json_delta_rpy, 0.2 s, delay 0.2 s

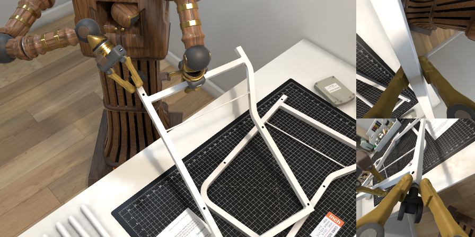R 447 92 1023, 45 67 -59, 9 -69 -72, 13. L 392 250 976, -40 -11 -91, -76 -52 39, 9. Camera 1299 252 1878, -65 -2 -76, -5 100 1

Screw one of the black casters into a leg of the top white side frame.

{"right": {"position": {"x": 0.0, "y": 0.0, "z": -0.1}, "rotation": {"roll": 0.5, "pitch": 0.1, "yaw": -0.2}, "grip": 0.29}, "left": {"grip": 0.00}}
